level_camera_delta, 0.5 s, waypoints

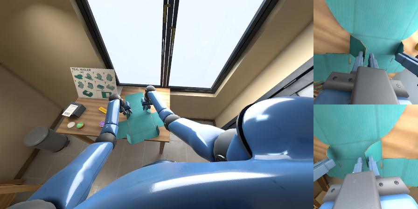R -104 794 515, -25 96 -8, 92 27 29, 20. L -238 792 472, 26 96 8, 92 -27 29, 20. Base. Camera 862, 0 82 57, 100 0 0

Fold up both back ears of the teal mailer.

R488527497496500514505 L512529504505500486506 B500500500
